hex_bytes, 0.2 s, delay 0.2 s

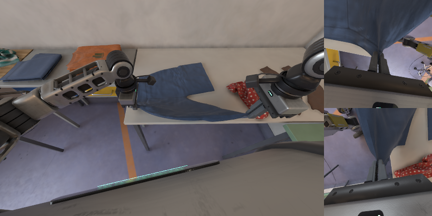R 304 328 187, 0 100 0, -2 0 100, 5. L -118 406 270, 0 100 0, 1 0 -100, 5. Base. Head -12 57. Camera 1328, 0 84 54, 100 0 0

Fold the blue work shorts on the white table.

8018037DC800800800FB080180B7F5800800800F69800800800800800
